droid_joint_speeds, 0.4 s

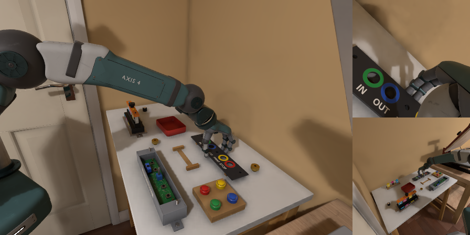R joints -54 41 74 28 0, 456 578 881, 0 0 -100, 58 81 0, 54, tips 15 11 124, 24 80 125, 6 80 125. Torso joints 492. Base. Camera 619 44 1263, -46 78 -43, 86 51 0

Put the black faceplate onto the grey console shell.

[0.00, -0.37, 0.26, 0.11, 0.00, 0.60, -0.001, 0.003, 0.000, -0.002, -0.006, -0.001, 0.000, -0.005, -0.002, 0.000, 0.000, 0.000, 0.000]
